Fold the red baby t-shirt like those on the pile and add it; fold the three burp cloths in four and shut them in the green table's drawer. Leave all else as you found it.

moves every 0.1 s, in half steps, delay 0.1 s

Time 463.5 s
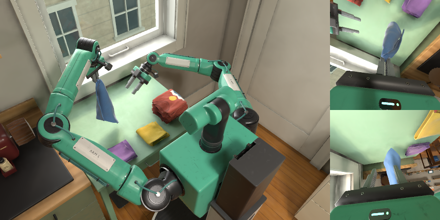C548 R454750513440562449565500424051e579724526 L421707484492598520442512419005e411673383

hold
hold
hold
hold
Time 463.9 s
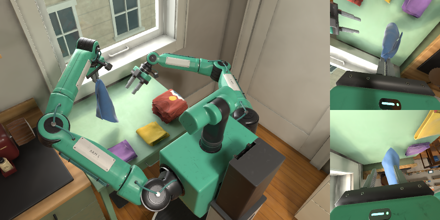C548 R454750513440562449565500424051e579724526 L421707484492598520442512419005e411673383

hold
hold
hold
hold
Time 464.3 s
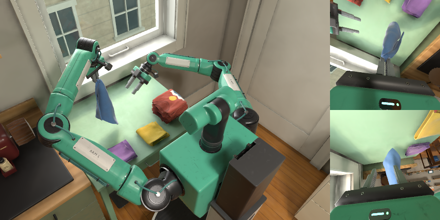C548 R454750513440562449565500424051e579724526 L421707484492598520442512419005e411673383

hold
hold
hold
hold
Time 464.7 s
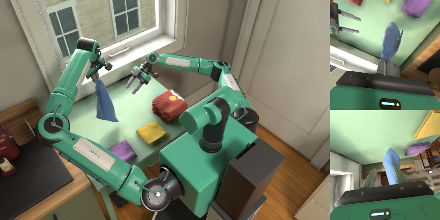C548 R454750513440562449565500424051e579724526 L421707484492598520442512419005e411673383

hold
hold
hold
hold
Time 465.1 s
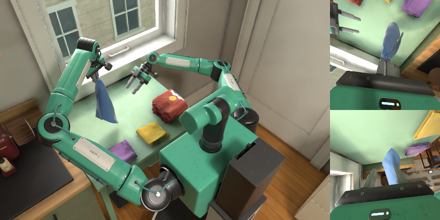C548 R454750513440562449565500424051e579724526 L421707484492598520442512419005e411673383

hold
hold
hold
hold
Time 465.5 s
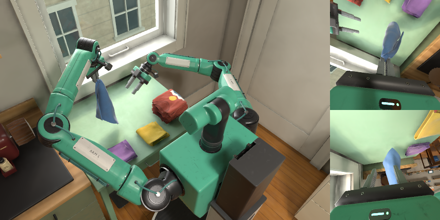C548 R454750513440562449565500424051e579724526 L421707484492598520442512419005e411673383

hold
hold
hold
hold
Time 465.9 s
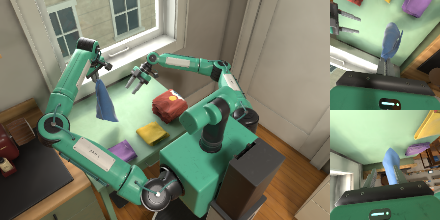C548 R454750513440562449565500424051e579724526 L421707484492598520442512419005e411673383

hold
hold
hold
hold
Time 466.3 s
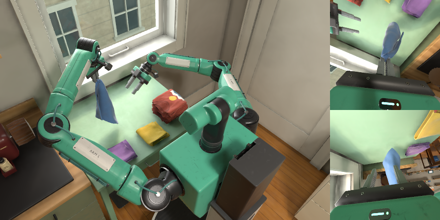C548 R454750513440562449565500424051e579724526 L421707484492598520442512419005e411673383

hold
hold
hold
hold
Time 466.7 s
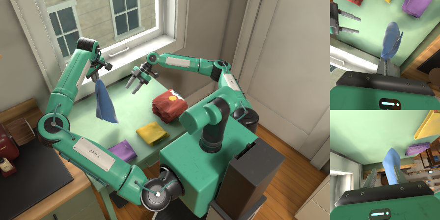C548 R454750513440562449565500424051e579724526 L421707484492598520442512419005e411673383

hold
hold
hold
hold
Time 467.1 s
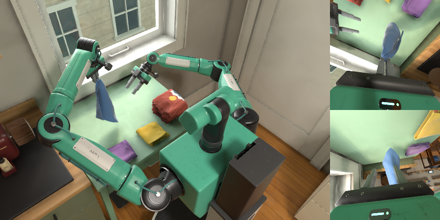C548 R454750513440562449565500424051e579724526 L421707484492598520442512419005e411673383

hold
hold
hold
hold
